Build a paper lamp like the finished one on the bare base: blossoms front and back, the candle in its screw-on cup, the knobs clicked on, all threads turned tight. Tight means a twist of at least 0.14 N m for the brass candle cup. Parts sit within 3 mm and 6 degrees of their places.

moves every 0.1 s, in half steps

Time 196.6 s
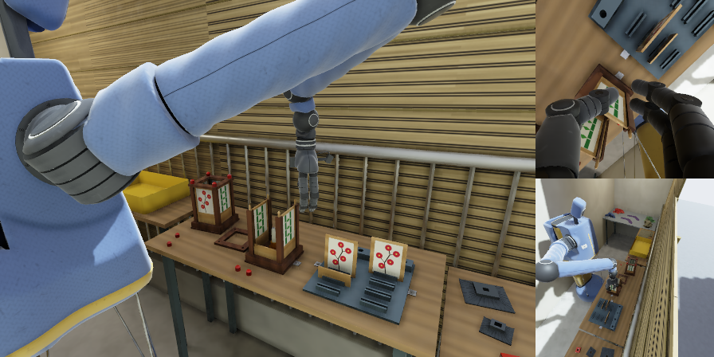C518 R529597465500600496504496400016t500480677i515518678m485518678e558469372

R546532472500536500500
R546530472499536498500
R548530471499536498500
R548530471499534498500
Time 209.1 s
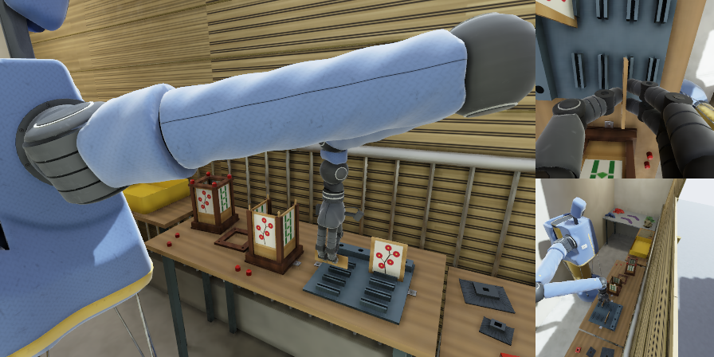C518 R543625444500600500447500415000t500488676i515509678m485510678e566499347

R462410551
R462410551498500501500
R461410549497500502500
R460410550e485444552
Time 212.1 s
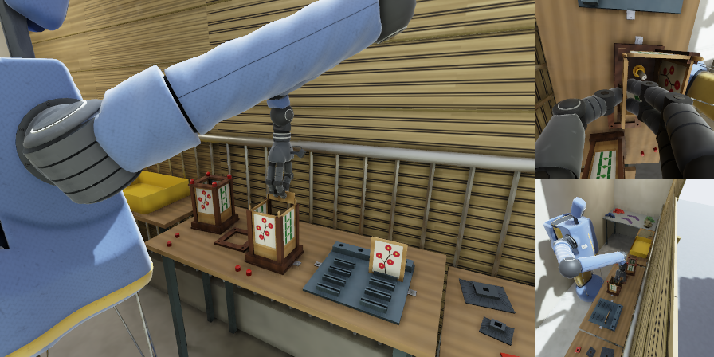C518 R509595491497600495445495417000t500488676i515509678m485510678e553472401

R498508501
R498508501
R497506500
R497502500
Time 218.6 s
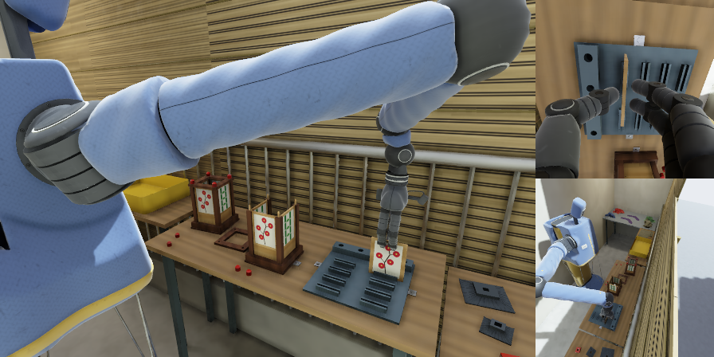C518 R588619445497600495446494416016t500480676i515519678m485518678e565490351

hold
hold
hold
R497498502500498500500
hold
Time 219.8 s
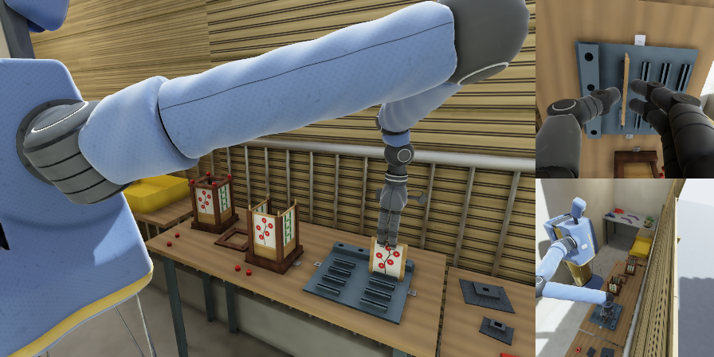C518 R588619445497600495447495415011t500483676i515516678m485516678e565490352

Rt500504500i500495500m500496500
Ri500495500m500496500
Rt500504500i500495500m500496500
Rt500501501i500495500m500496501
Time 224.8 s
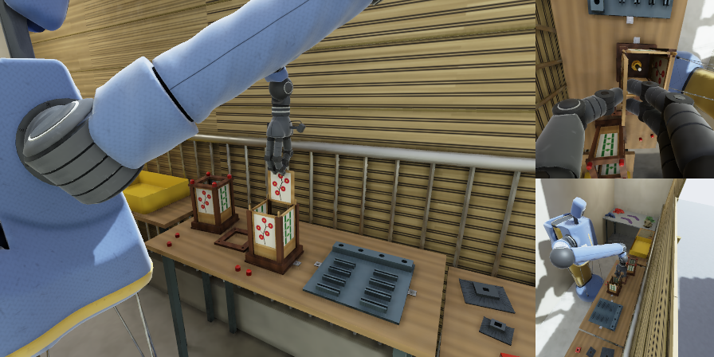C518 R509574491498600497445496417000t500488676i515510678m485511677e547456395

R494546499e504518519
R496570501
R497580500
R497588500
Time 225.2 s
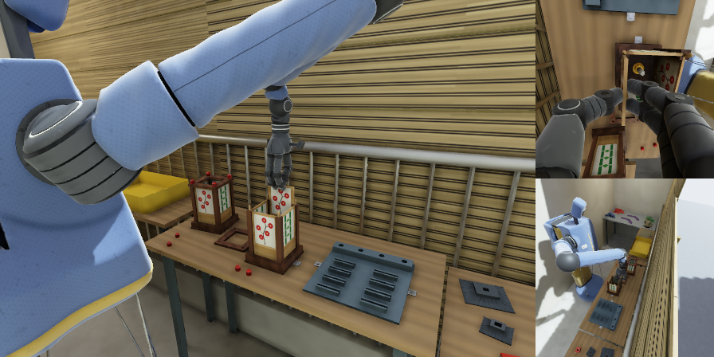C518 R509587491498600496445496417000t500488676i515510678m485511677e549463400

R497586500e516548526
R497568500i500489495m500491497
R494546499
R496522498
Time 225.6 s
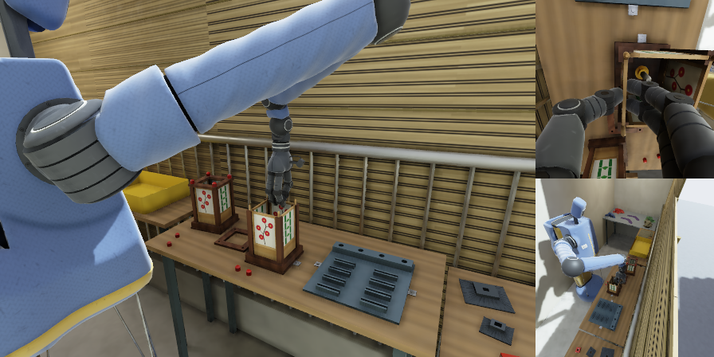C518 R509603491498600496445496417000t500488676i515510678m485511678e552472404

R497506500
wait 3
Rt500507497i500494497m500496498
Rt500501500i500499500m500499500
Rt500498500i500501500m500502500
Rt500497500i500503500m500503500
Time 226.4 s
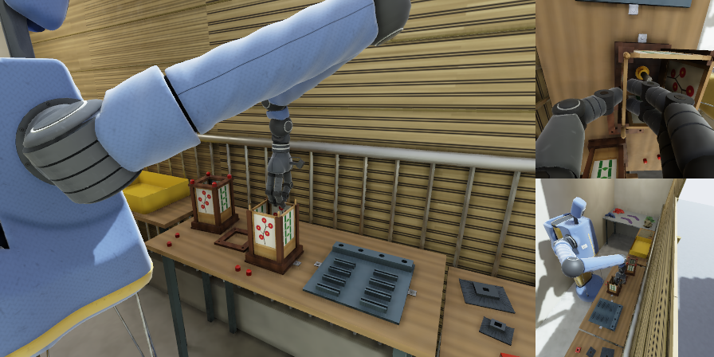C518 R509603491498600496445496417002t500486676i515511678m485512678e552472404

Rt500496500i500504500m500504500
Rt500492500i500510500m500508500
Rt500484500i500517500m500516500
Rt500477500i500523500m500522500
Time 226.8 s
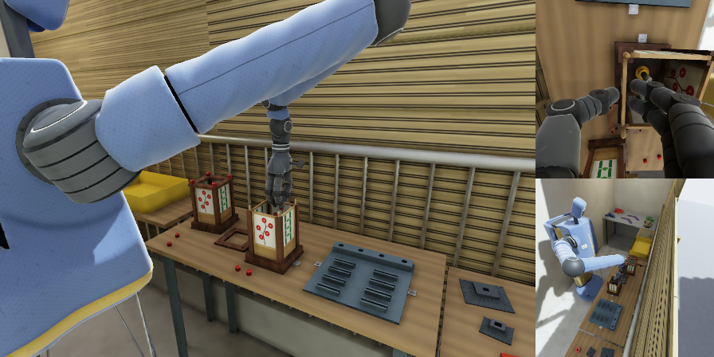C518 R509603491498600496445496417019t500478676i515519678m485519678e552472404

Rt500473500i500527500m500527500
Rt500472500i500528500m500528500
Rt500472500i500529500m500529500
Rt500472500i500529500m500529500
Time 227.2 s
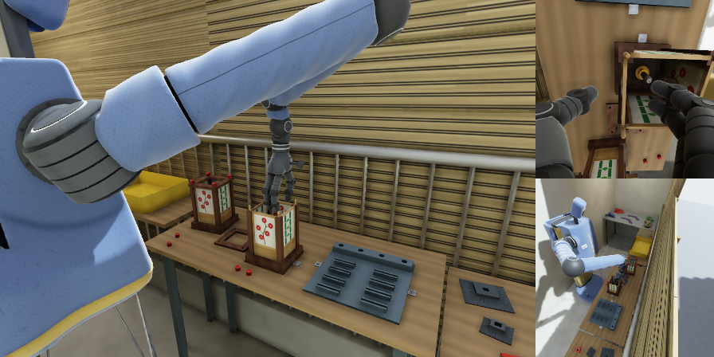C518 R509603491498600496445496417084t500445677i515552679m485551678e552472404

Rt500474500i500528500m500528500
Rt500475500i500526499m500521500
Rt500484500m500518499
Rt500491500
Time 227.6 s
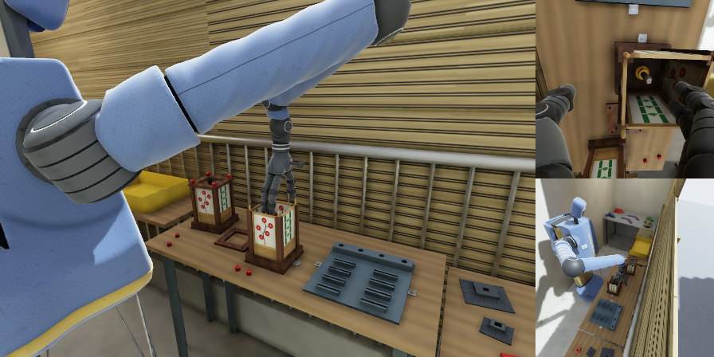C518 R509603491498600496445496417146t500414677i515584678m485581679e552472404

Ri500503500
hold
hold
hold
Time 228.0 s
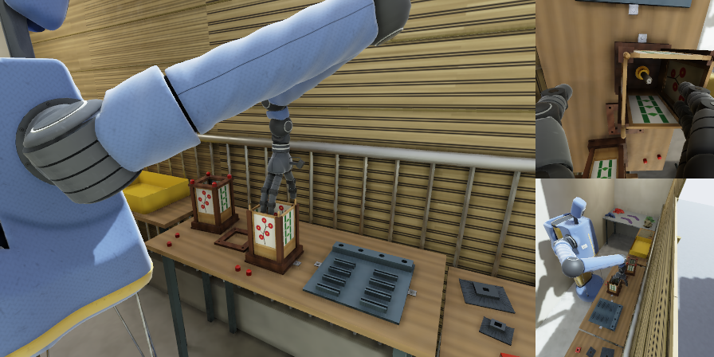C518 R509603491498600496445496417152t500411677i515587678m485587678e552472404

R497494500
R497486500
R498478501
R498474501
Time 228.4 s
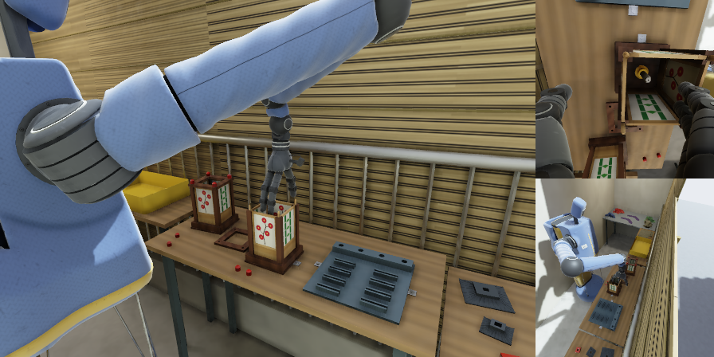C518 R509601491498600496445496417152t500411677i515587678m485587678e552471403

R495474506
R490474517499498498500
R486478529
R480486538502498499500e481490533
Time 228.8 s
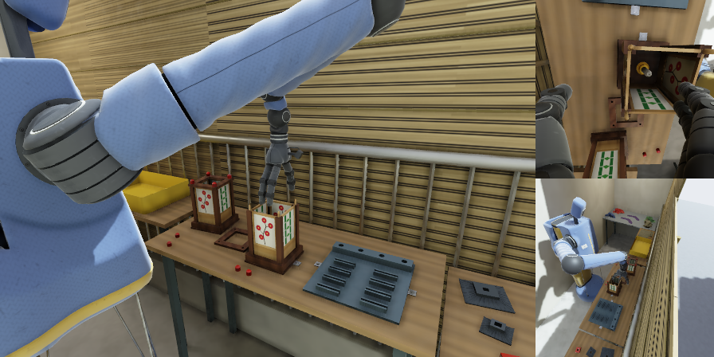C518 R507595495499600496445496416152t500411677i515587678m485587678e550468406

R477494543e482494537
R472496544502498499500
R471496542
R467498540502498499500
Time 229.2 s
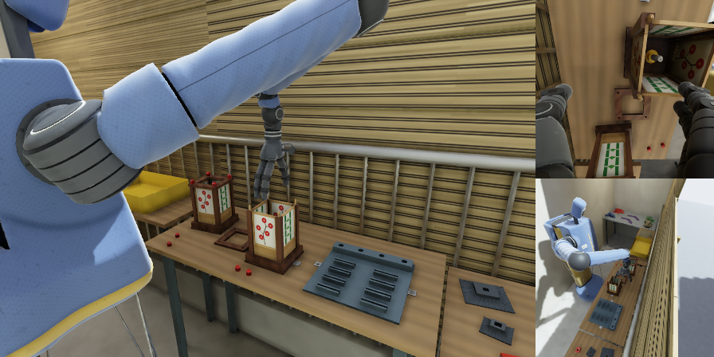C518 R503594503499600497446497416152t500411677i515587678m485587678e545467415

R465500537503496500500
R463504534
R461512528502498499500e483506539
R462522522e483510539
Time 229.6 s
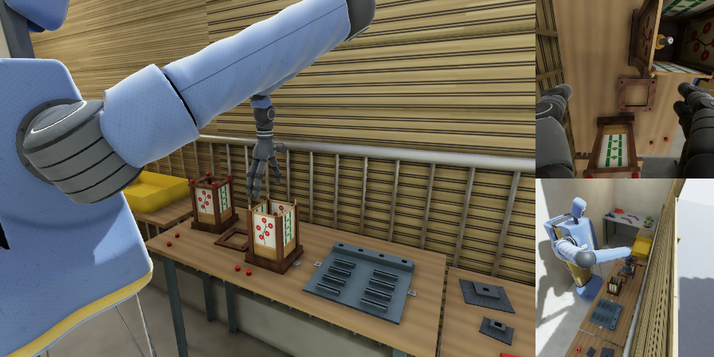C518 R495596512499600498448498415152t500411677i515587678m485587678e542468423

R463530516e490518534
R465536513500498500500e493522532
R467538509
R466540504502498499500
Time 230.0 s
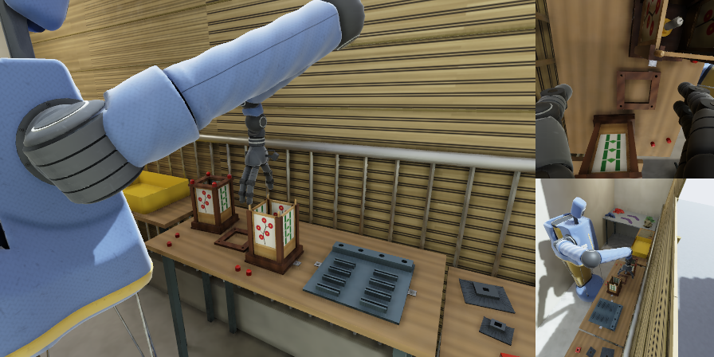C518 R488603514500600498449498414152t500411677i515587678m485587678e539472431

R468538503
R467538501503498500500
R468540500
R470540499
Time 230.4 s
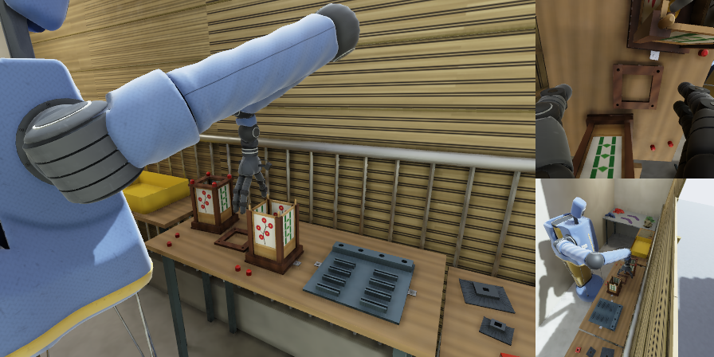C518 R481612515500600499450499413152t500411677i515587678m485587678e539478436

R470542499e491524526
R469542497500498500500
R469540495
R471540494502498499500
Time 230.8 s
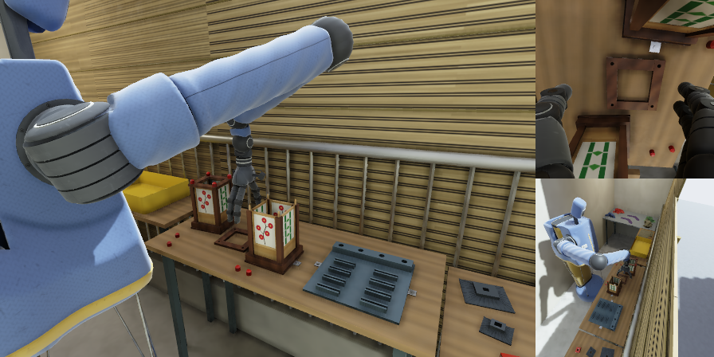C518 R475621514500600499451499413152t500411677i515587678m485587678e537484441

R471542494
R471540494
R471540494
R474536494
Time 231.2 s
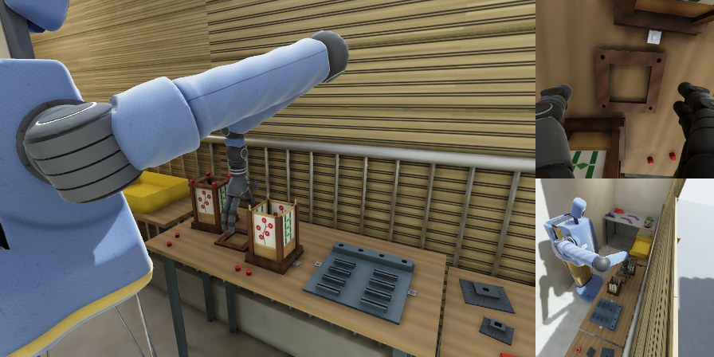C518 R469630513500600500452500413152t500411677i515587678m485587678e536490446

R479532495
R485526496502498499500
R492520499e494512512
R494516499e497508507
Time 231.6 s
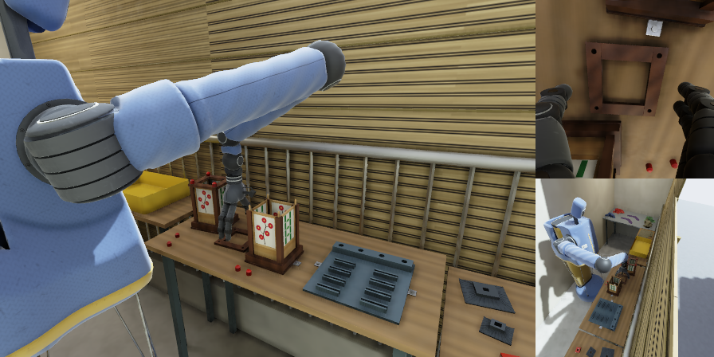C518 R466636512501600500452501412152t500411677i515587678m485587678e535494449

R497510500e500506503
hold
R497500500
R497500500
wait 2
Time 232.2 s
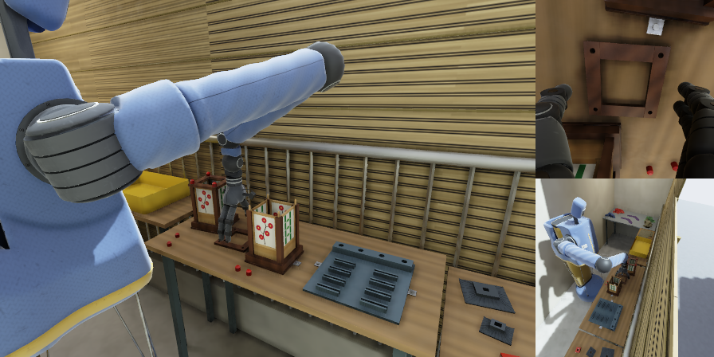C518 R466637512501600500452501412152t500411677i515587678m485587678e534495449

hold
R499500498
hold
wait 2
R497514500
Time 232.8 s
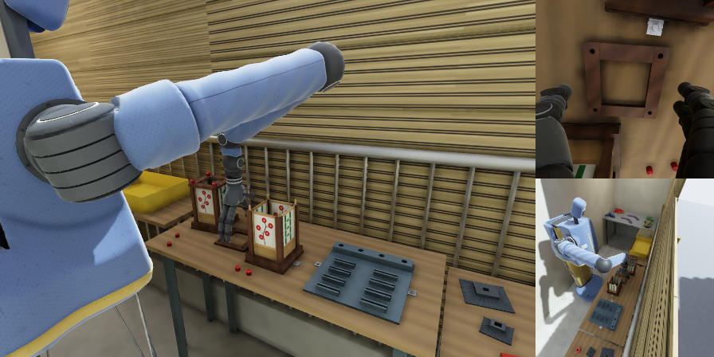C518 R466637512501600500452501412152t500411677i515587678m485587678e535495449

R497528500
R498536501
R498534501500500500500
R497530500
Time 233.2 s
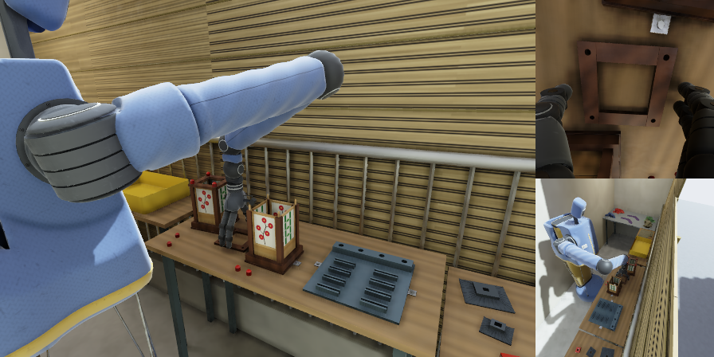C518 R466644512500600500452500412152t500411677i515587678m485587678e535501451

R497524500
hold
R499504498
hold
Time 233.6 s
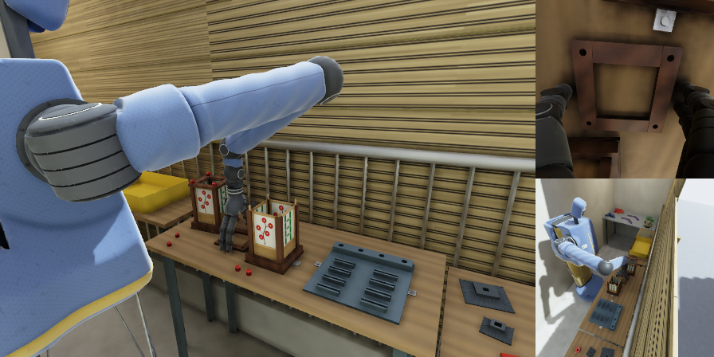C518 R466647512500600500452500412152t500411677i515587678m485587678e535503451

hold
Rt500504500i500496500m500495501
Rt500505500
Ri500496500m500495500
Rt500504500i500496500m500496500
Ri500496500m500496500
Rt500503500i500496500m500495500
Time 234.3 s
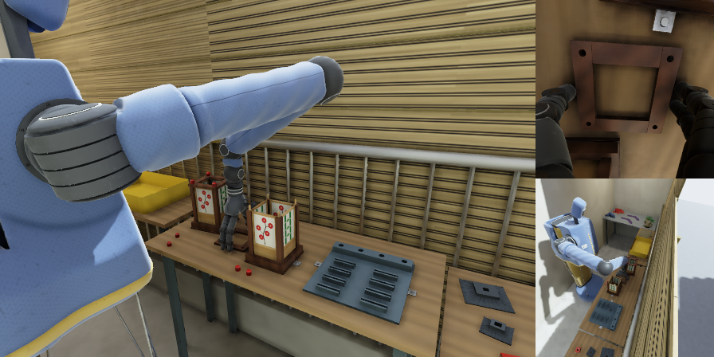C518 R466648512500600500452500412140t500418677i515580678m485580678e535503451

Rt500503500i500495500
Rt500503500i500495500m500495500
Rt500498500i500495500m500501500
Rt500502501i500498501m500498501
Rt500508502i500496501m500494501
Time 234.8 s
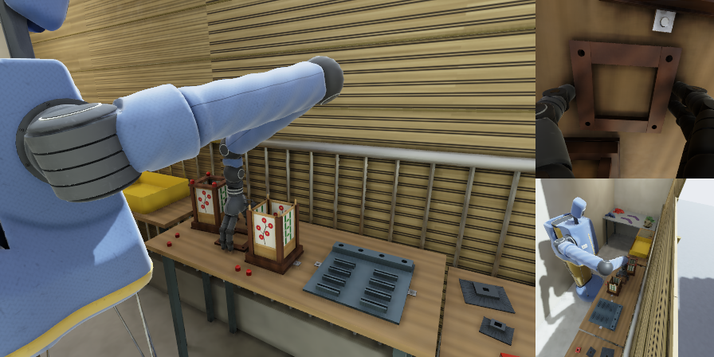C518 R466647512500600500452500412137t500418677i515578678m485578678e535503451

Rt500514503i500493502m500490502
R498498501t500514503i500491502m500490502
R497480500t500514502i500489502m500489502
R497456500e500464490
R500432497e502446482
